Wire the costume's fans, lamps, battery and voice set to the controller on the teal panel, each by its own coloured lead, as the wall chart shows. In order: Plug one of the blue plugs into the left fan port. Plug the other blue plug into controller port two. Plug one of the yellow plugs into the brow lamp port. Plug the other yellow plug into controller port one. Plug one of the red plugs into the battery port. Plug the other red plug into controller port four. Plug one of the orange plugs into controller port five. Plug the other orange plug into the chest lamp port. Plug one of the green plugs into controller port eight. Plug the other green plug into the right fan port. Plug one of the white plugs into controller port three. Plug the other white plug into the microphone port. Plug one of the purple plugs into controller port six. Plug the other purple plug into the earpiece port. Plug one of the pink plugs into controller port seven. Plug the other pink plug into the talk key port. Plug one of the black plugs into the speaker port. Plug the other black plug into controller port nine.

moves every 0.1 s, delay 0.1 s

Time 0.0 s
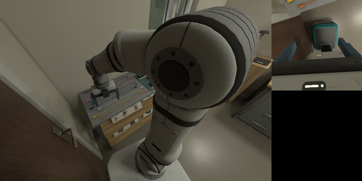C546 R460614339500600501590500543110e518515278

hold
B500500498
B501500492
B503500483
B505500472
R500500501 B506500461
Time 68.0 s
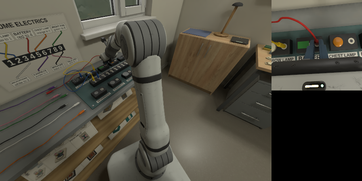C546 R442597420451576543565499576010e504523314

R500512500
R500510500497500497500
R500504500498500499500
R500500500500500500500
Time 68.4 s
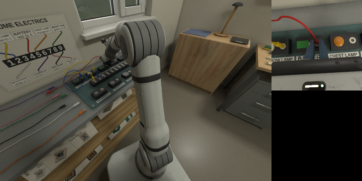C546 R442599420453578542565499576010e504524315

R500499500
hold
hold
R500499500500500501520
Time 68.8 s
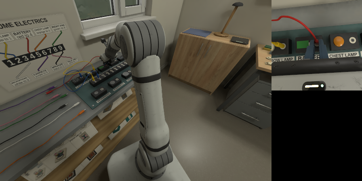C546 R442599420452577542565499576010e504523314

hold
hold
hold
hold
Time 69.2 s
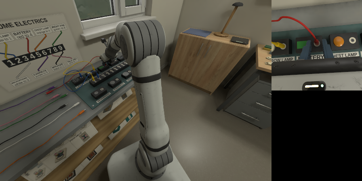C546 R442599420452577542565500576030e504523314

hold
R501498499
R503494497
R506485495
R508474492499501500500
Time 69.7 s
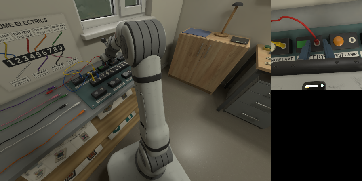C546 R442597419452577542565500576030e505523313

R506462489496503499500
R499455487491506499500
R490455485487510499500
R481460483483513498500
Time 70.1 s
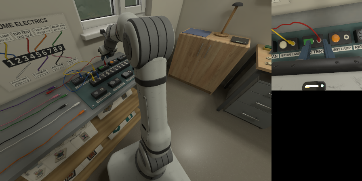C546 R443581415455581538570505571030e506521308

R475468479481514498500
R469478476480514498500
R466487474480514499500
R464494472480514498500
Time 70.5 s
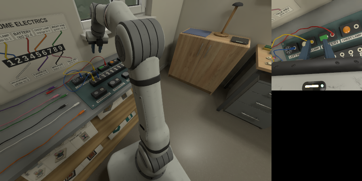C546 R432568405464590523583520552030e499524312

R463497471480515498500
R462498471481515499500
R463499471481514499500
R463499471480514499500
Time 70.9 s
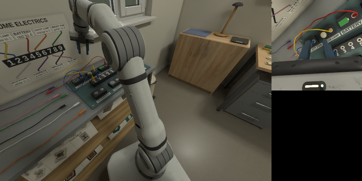C546 R417567393469595504592529525030e488529318

R462500472480515499500
R463500472480515499500
R463499471480514498500
R463500472480514498500
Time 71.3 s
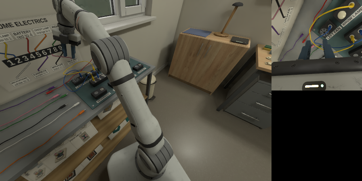C546 R401567381470594483595530496030e476539325

R464505473480515499500
R466510474480515499500
R470517477481515499500
R473527481481515499500
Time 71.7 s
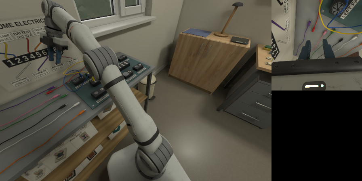C546 R386570370466587464592522468030e468546328

R479534484480515499500
R483540489480514499500
R488543493483513499500
R493545496487511499500
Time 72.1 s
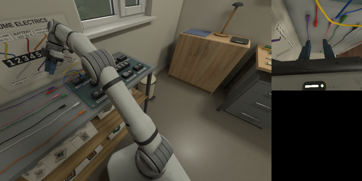C546 R377585363459575449583508445030e467547328

R496538497491507499500
R498527499495504500500
R499515499
hold
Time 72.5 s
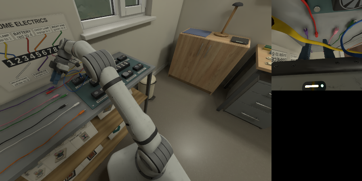C546 R376599362454569444577500437030e467548329

hold
hold
R495503494
R489506487500501500500
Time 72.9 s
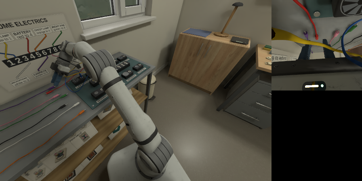C546 R375600362454569444577500437030e467548329

R484510480500502499500
R483512478500502500500
R486514483500502500500
R493513492
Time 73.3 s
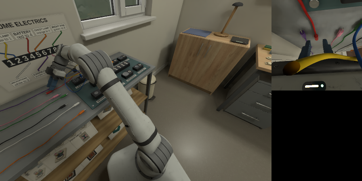C546 R369605354453570445576500435030e464547325

R498510497
R500507499
hold
hold
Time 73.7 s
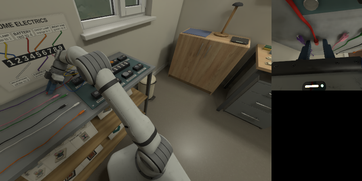C546 R368608353453570446575500434030e464547325

hold
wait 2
R500501501500500500470
hold
hold
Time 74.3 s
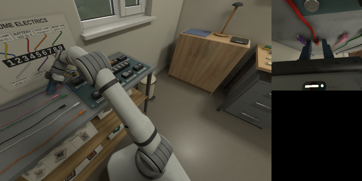C546 R367608353452569446575501434018e464548325

hold
hold
hold
R500498499
R500494499
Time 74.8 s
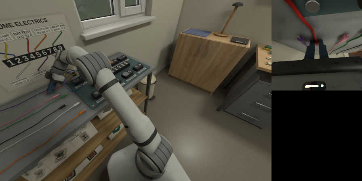C546 R368608353453569446575500434010e464548325

R501482499503498500500
R502467500507494500500
R504454500512491501500
R507446501516488501500
